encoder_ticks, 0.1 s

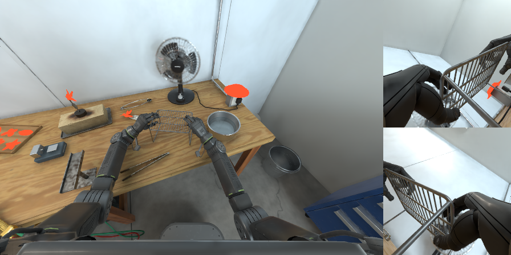R joints 12 -2 -16 81 129 -31 -134, 587 23 893, 80 54 -27, 10 32 94, 34, tips 12 16 105, 20 62 105, 6 63 106, -8 34 55, -18 33 50. L joints 22 19 -3 64 134 -64 -118, 603 184 894, 66 -70 -28, -2 35 -94, 34, tips 12 -16 104, 20 -63 105, 5 -62 105, -8 -34 55, -18 -33 50. Torso joints 702. Base. Head 0 49. Camera 132 1 1369, 66 0 -75, 0 -100 0
2186,2027,1871,2965,3514,1690,519,34,12,16,105,20,62,105,6,63,106,-8,34,55,-18,33,50,2300,2266,2012,2771,3569,1318,705,34,12,-16,104,20,-63,105,5,-62,105,-8,-34,55,-18,-33,50,702,0,0,2048,2049,2601

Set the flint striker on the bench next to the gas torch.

2183,2029,1872,2968,3514,1689,521,34,13,15,105,19,63,105,6,62,106,-8,34,56,-18,33,50,2301,2268,2013,2769,3570,1315,705,34,12,-16,104,19,-62,105,5,-62,105,-8,-34,55,-17,-33,50,702,0,0,2048,2049,2601
